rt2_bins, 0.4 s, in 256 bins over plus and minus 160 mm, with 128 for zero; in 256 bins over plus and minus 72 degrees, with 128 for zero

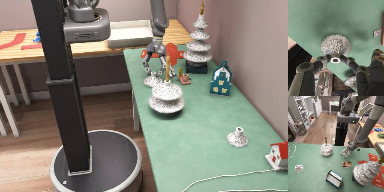R 393 64 65, -17 -29 -94, 87 -50 0, 25, tips 0 -27 176, 30 114 166, 0 22 178, -30 112 167. Camera 147 -1252 793, 12 83 -55, 99 -15 -2

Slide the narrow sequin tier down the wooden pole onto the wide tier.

0 129 124 172 128 128 128 237 128 128 128 128 124 131 128 128 128 128 125 131
